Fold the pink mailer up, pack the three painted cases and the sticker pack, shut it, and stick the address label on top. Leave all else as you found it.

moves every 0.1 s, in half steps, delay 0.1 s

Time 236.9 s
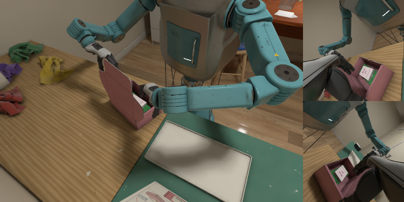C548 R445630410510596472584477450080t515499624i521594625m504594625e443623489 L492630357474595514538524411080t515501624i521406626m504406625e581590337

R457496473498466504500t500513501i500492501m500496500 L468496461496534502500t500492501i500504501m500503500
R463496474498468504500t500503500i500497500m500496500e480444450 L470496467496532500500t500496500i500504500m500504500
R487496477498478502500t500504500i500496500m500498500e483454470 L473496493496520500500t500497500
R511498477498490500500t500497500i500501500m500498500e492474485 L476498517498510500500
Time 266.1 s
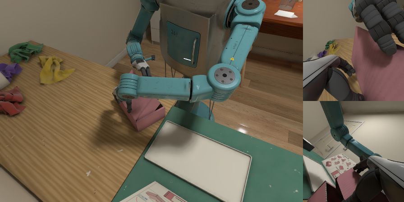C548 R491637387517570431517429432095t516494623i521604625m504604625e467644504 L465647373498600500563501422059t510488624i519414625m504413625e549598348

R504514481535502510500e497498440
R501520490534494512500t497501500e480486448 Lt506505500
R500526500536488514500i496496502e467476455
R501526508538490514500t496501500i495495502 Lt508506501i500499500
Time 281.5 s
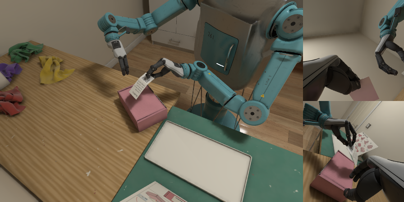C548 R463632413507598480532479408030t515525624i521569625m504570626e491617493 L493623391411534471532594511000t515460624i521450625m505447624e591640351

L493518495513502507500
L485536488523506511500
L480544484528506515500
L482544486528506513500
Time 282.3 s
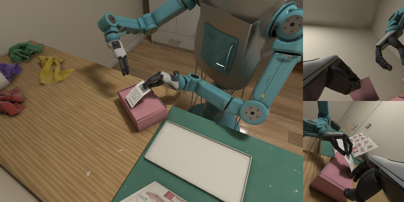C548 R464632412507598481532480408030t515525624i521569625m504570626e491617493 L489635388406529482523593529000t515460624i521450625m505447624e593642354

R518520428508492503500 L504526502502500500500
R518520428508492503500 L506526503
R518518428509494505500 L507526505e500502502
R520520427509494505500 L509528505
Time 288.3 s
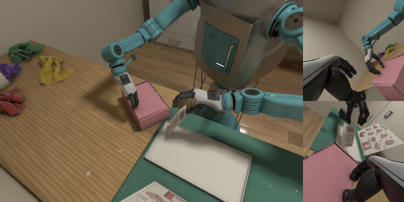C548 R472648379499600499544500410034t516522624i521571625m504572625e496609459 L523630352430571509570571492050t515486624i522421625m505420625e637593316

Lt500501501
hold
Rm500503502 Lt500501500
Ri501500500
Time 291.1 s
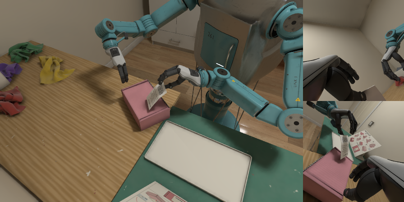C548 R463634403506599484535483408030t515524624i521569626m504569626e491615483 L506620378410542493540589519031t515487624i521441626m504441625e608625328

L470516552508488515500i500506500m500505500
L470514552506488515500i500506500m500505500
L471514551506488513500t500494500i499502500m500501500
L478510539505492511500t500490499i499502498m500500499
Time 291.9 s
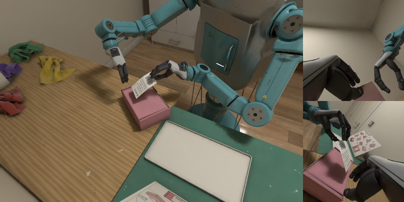C548 R463634403506599484535483408030t515524624i521569626m504569626e491615483 L497624392406529484523593530009t516474623i521451624m504448624e594640350

Lt500494499i500506499m500505499
Lt500495499i500506499m500505500
L500500498t500496499i499505498m501504500
Lt500494499m501504500
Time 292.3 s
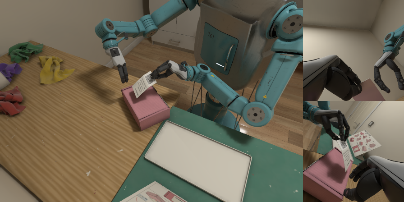C548 R463634403506599484535483408030t515524624i521569626m504569626e491615483 L497624392406529484523593530000t515469623i521456623m504453624e594640350

Lt501492498i499502499
hold
Lt501491498
L500502498498498500500
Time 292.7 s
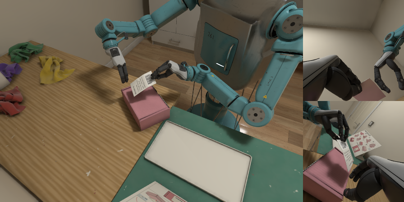C548 R463634403506599484535483408030t515524624i521569626m504569626e491615483 L497624392406529484523593530000t515469623i520458623m505455625e594640350

L494516497494490499500
L485532494489480495500e483508526
L483538494489478495500
R502502496 L485538494492482497500
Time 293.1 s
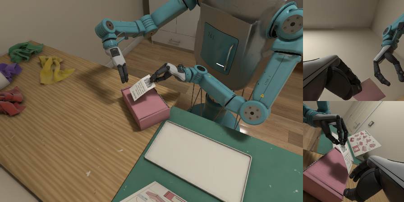C548 R463634403506599484535483408030t515524624i521569626m504569626e491615483 L495628391408530474522594527000t515468623i520457623m505455625e593641353

R515510474502498502500 L494538497496490498500
R531518452506496503500 L498536498
R540520441508494503500 L502534500
R540520439508494503500 L506530503
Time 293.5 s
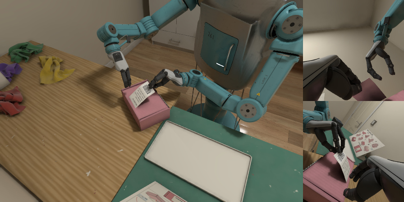C548 R467637397505599488537487408030t515524624i521569626m504569626e491615479 L494636390410529467522594525000t515468623i520457623m505455625e592643357

R538520441508494503500 L509528505
R536522444509494505500t500498500i500502500m500502500 L506526503m500503498
R526530461509496505500i500503500 L504516502
R511536477506500503500
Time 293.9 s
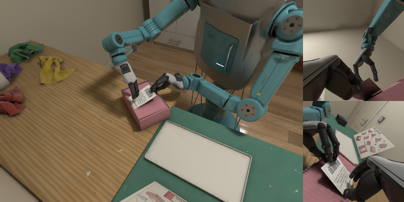C548 R475642385503600495541494409031t515524624i521570626m504570626e494614468 L495642390410529467522594526000t515468623i520457623m505455624e593644358

R504542485506500503500
R505540487506500503500
R505524491504500504500
hold
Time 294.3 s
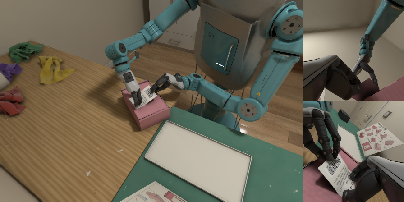C548 R476648382500600499542499409035t515520624i521571626m504570625e496614463 L496642391410530467522594525000t515468623i520457623m505456624e593644359

Rt500503500
hold
Rt500504500i501501500m499503501 Lt501494499i500501500m500502499
Rt500505500 Lt500498500m500501500
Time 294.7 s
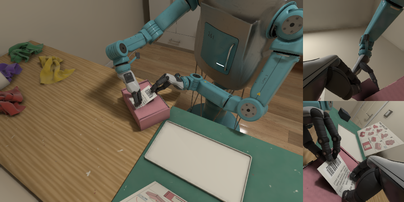C548 R476648381499600500541500409036t515520625i521571625m504570625e496614463 L496642391410530467522594525000t515468623i520457623m505456624e593644359

Lt500501500i500499500m500499500
Rt500505499m500503500 Lt500502500m500499500
Rt500506499 Lt500502500i500498501m500498500
Rm500503501 Lt500503500i500497501m500497500
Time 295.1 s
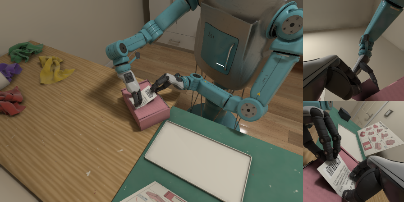C548 R476648381499600500541500409036t515520625i522572625m504571625e496614463 L496642391410530467522594525000t515470624i520456623m505455624e593644359

Lt500505500i500493501m500492500
Rt500507499i499500500m500502501 Lt500506500i500487501m500487501
Lt500505501i501485502m500488501
Lt500504501m500492501
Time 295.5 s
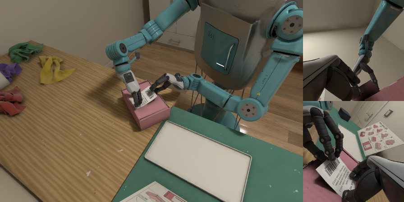C548 R476648381499600500542500409036t515520625i521572625m504572625e496614463 L496642391410530467522594525014t515475624i520448626m505445625e593644359

Rt500508499 Li501494500
hold
L498502500500500498500
Rt500509499 L502500500501500494500t501499500i500499500m500499500
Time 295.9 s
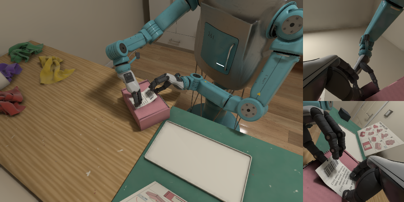C548 R476648382499600500542500409036t515521624i521572625m504572625e496614463 L496642391410530467522594525024t515478625i521439625m504439626e593644359

L504498502505500491500t501498499
Rm500501501 L506498503507500489500
L509498505507500487500t500497499e504500496
Rt499508499m500501502 L511496507507500487500
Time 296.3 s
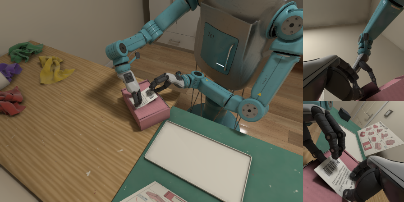C548 R476648381499600500542500409033t516523624i521571625m504572625e496614463 L496642391413537468528592529024t515478624i521439625m504438626e594645359

R498500500500500500500t499505499 L498500498500500502500
Lt500498500
Rt500496500 L494502497498500502500t500498501
Rt500494501m500501500 Lt500497501
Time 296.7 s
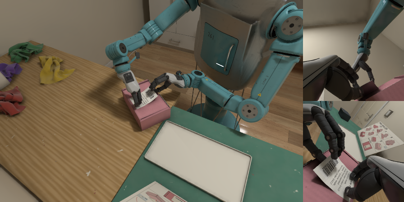C548 R476648381499600500542500409027t515529623i521571625m504572626e496613463 L496642391413537468528591529021t515475624i521439625m504438626e594645358

Rt500494501 Lt500496500
R500504500t500496501 Lt500495500
Lt500495500
hold
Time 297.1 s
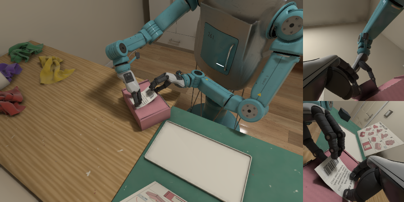C548 R476648381499600500542500409034t515523624i521571625m504572626e496614463 L496642391413538468529591529017t515471625i521439625m504438626e594645358

hold
hold
R500514500 L500498500502500498500t499501500i500498500m500498500
R500526502m500500499
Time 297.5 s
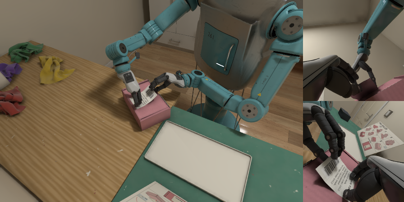C548 R476648381499600500542500409034t515522625i521571625m504572626e496614463 L496642391413538468529591529014t516468625i521439625m504438626e594645358

R500526502m500501500
L498502498500500498500
R498526502 L502502500503500494500
Rt501501500i501500500 L509498505505500489500
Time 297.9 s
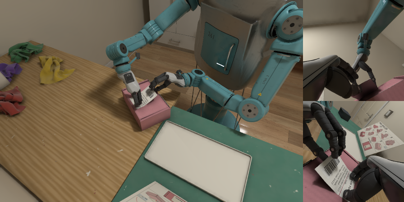C548 R476648381499600500542500409035t515522624i521571625m504571625e496614463 L497642391414539468531591530017t515469625i521437625m504437626e594644358

L513498507507500487500
L513498507507500487500
Ri500500501
Rt500503500i500499500
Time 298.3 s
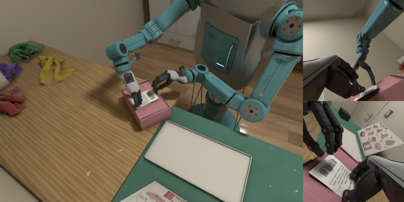C548 R476648381499600500542500409035t515522624i521571625m504571625e496613463 L500641393417548470538586533017t515469625i521437625m504436626e596645359

Rt500507499i500497500m500499500
Rt501511498i500494499m500497500
Ri500495499
Rt501509499
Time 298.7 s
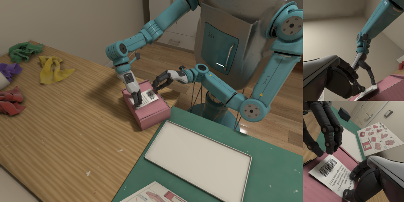C548 R476648381499600499542500409031t515524624i521570625m504570625e496614463 L500642393417548470538586533017t515469625i521437625m504436626e596645359

Rt500503500
Rt500499500i500498500m500501500 L496502498
Rt500497501i500500501
Ri500501501m500501501
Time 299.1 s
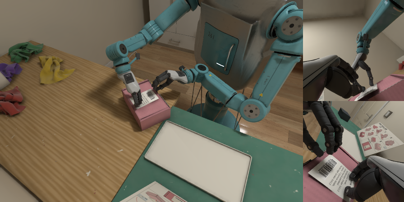C548 R476648380499600499542499409024t516529623i521568624m504569624e496614463 L500642393417548470538586533017t515469625i521437625m504436626e596645359

R499524506t499496501i500502501
Rt499495501m500502501
Ri500503501 L515502506499504494500
L546504517496512486500
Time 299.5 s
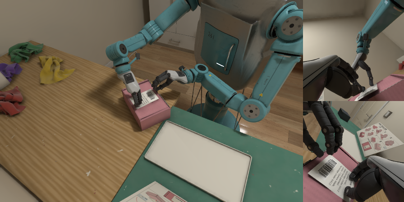C548 R476648380499600498542499409024t516529623i521567625m504569624e496614463 L500642393418548471539586533017t515469625i521437625m504436626e596645359

L556518518494518481500
Rt499494502 L537540508492520479500
L516558498492520479500
L508566495494520479500
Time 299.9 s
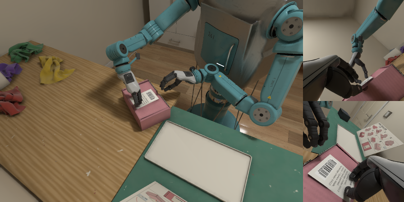C548 R476648381499600498542499409024t516529623i521567625m504569624e496614463 L509648396422558478554581523017t515469625i521437625m504436626e604645354

R501522506 L499556494494516483500e507484471
R503518506504500498500t500493501i500504500 L487536491497508490500
R511516509t500490501i500507501m500505501 L485518490
R524516515t500489501i500507501m500506501 L491506495
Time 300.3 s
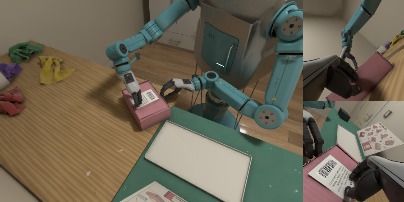C548 R476648381500600499541499409025t515529623i521569625m504570625e496614463 L509658395426565483563576515017t515469625i521437625m504437625e606642348

R532516521t501489501i500506501m500506501
R534518520t501491501i500505500m500505501 Lm499499500
R534518520t501495500i501504500m500504500 L496506496
R535518522t500499500i501504500
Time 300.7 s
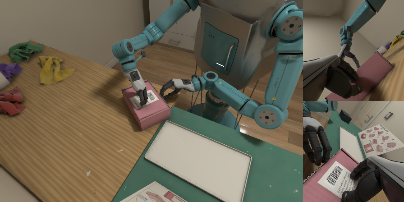C548 R483649384500600498541499409043t514517624i520575625m504575625e497618467 L509658395426565483563576515017t515469625i521437625m504438625e605642348

R537518522t503501500i501502500
R536518520 Lm500498501
R534518520t503506500i500496500m500499500
R534518520t502509499i500494499m500497500
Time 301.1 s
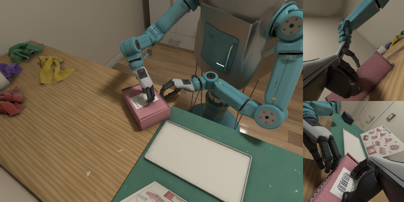C548 R490649388499600499541499409045t513518624i521578625m504577625e498622472 L509658395426565483563576514017t515469625i521437625m504437625e605642348

R528518517t503510499i500493499
R515518510t504509499i500494499m500497500 Lm499498502
Rt503503500i500497500
Rt503500501i500500501
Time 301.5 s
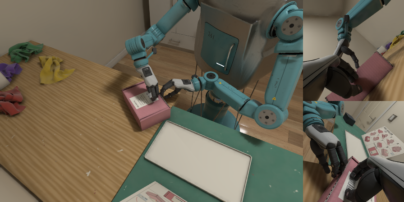C548 R494649390499600499541500409032t513526623i521570624m504574624e499625475 L509658395426565483563576515017t515469625i521437625m504437625e605642348

Rt503497501i500502501m500500501 L495506494502500498500
R502516502t503496501i500503501
Ri500504501 Lm500499500
Rt503495501m501502501 L504498498t500503500i500498500m500496500
Rt503494501i500506501m501503501 L520488502
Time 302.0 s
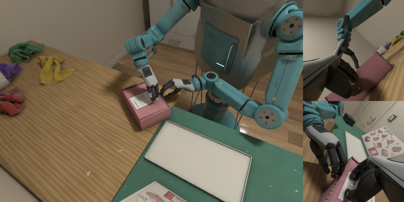C548 R494649390500600499542499409031t513525623i521570625m504573624e499625475 L509658395426565484563576514018t515469625i521437625m504436626e606642348

R502500504t502491501i500508501m500505501 L531468489500504498500t500504500i500496500m500495500
R502470504t502490501i500510500m500506501 L534452458500512496500t500509500i500491500m500493500
R490448517i500506500 L529440436502518496500t500513500i500487500m500489499e538432409
R471446545t500492500i500508500m500507500 L529436430502520496500t500517500i500484500m500485500e542414407
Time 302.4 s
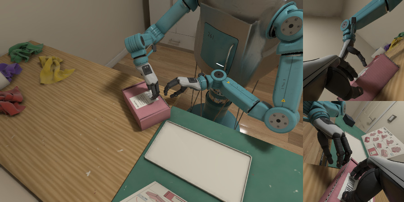C548 R494645391500600500542500409046t515517624i521578625m504578625e498624475 L515650389427567488566575511032t515476625i521430626m504429626e611638342

R457454567t500488500i500511500m500511500 L526442427502520496500i500488500m500489500e551402414
R454458576t500487500i500512500m500512500 L519452417502518496500e560394425
R456460575t500491500 L516460410502518496500e564392441
R456462573 L514462408500518496500e568394456
